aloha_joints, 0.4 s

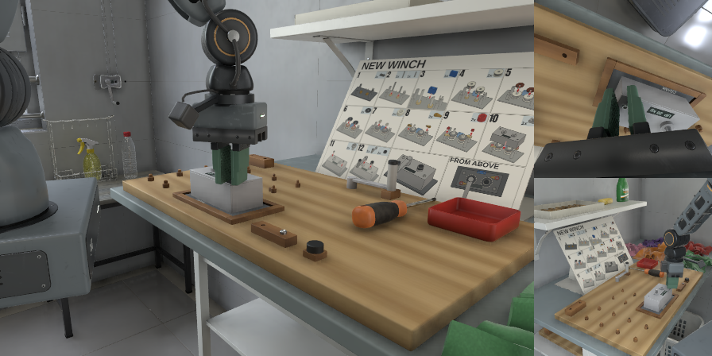R joints 6 9 133 1 38 -58, 378 -30 86, 0 1 -100, -79 62 0, 14. Torso joints 449. Camera 234 -589 219, 33 92 -24, 94 -34 0
[0.098, 0.154, 2.325, 0.010, 0.664, -1.010, 0.15, 0.449]

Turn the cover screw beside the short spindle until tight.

[0.097, 0.179, 2.291, 0.003, 0.671, -1.928, 0.15, 0.449]
